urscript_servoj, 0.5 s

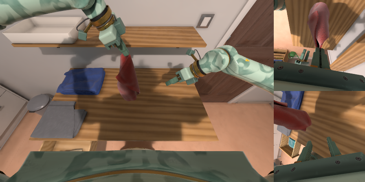R joints 64 60 -68 116 -114 72 3, 439 -178 1087, 20 51 -83, 51 -78 -36, 45. L joints 107 33 -90 101 126 -82 3, 472 46 1239, 16 -40 -90, 99 4 16, 3. Torso joints 448. Base. Head 0 54. Camera 107 0 1475, 58 0 -81, 0 -100 0
servoj([1.1161, 1.0463, -1.1830, 2.0320, -1.9983, 1.2511, 0.0515]) # right
rq_move(152) # right
servoj([1.8690, 0.5736, -1.5792, 1.7639, 2.2052, -1.4264, 0.0480]) # left
rq_move(249) # left
set_torso([0.448])
set_base([0.000, 0.000, 0.0000])
set_head([-0.0007, 0.9501])

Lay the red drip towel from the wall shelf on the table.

servoj([0.9512, 1.0998, -1.1111, 2.0737, -1.8867, 0.9016, -0.1717]) # right
servoj([1.8692, 0.5730, -1.5793, 1.7626, 2.2072, -1.4274, 0.0481]) # left
rq_move(254) # left
set_base([0.000, 0.000, -0.0005])
